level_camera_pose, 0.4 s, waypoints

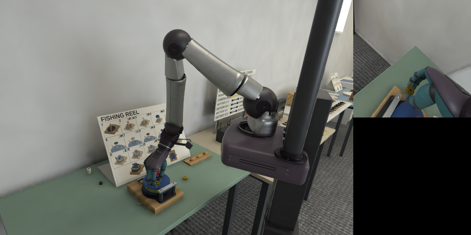R -48 596 817, -1 100 0, -61 0 -79, 18, tips 15 30 125, 24 63 125, 6 63 125, -10 43 56, -22 42 51. Base. Camera 732, 2 35 94, 100 -6 0
R488649454499600500439500421018t500500500i500500500m500500500r500500500l500500500 B500500500

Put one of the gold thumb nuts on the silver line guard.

R493651457500600500445500416003t502514496i499493498m500493497
